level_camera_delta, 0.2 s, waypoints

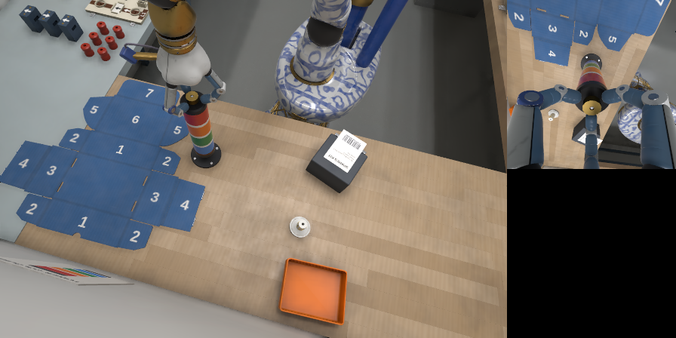R -103 462 352, -1 100 0, 51 0 86, 34, tips 0 -25 133, 22 12 132, -22 12 133. Base. Camera 718, 5 92 39, 100 -5 0

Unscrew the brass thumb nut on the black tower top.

R501500499500488500485t500507500i493497501m508496500 B500500500
